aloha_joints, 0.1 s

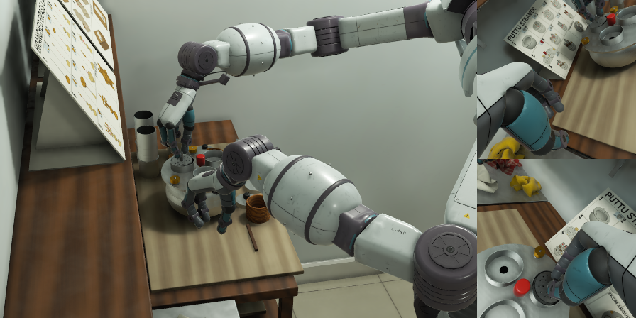R joints 77 31 -65 80 77 -62 -11, 799 -39 183, -8 2 -100, 60 80 -3, 0, tips 21 44 154, 24 71 155, 8 56 81. L joints 54 63 -44 111 64 -61 11, 661 304 205, 0 0 -100, -87 49 0, 33, tips 22 -31 153, 34 -84 155, 9 -84 154. Torso joints 539. Base. Camera 452 1608 1174, 10 -85 -52, -99 -12 1
[0.940, 1.095, -0.767, 1.939, 1.126, -1.058, 0.184, 0.27, 0.022, -0.031, 0.153, 0.034, -0.084, 0.155, 0.009, -0.084, 0.154, 1.348, 0.534, -1.139, 1.393, 1.336, -1.081, -0.183, 0.00, 0.021, 0.044, 0.154, 0.024, 0.071, 0.155, 0.008, 0.056, 0.081, 0.539, 0.000, 0.000, 0.000]

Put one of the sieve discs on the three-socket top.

[0.940, 1.095, -0.767, 1.938, 1.127, -1.058, 0.183, 0.27, 0.022, -0.031, 0.153, 0.034, -0.085, 0.155, 0.009, -0.084, 0.155, 1.337, 0.527, -1.143, 1.381, 1.330, -1.075, -0.190, 0.00, 0.023, 0.051, 0.152, 0.025, 0.064, 0.153, 0.008, 0.056, 0.081, 0.539, 0.000, 0.000, 0.000]
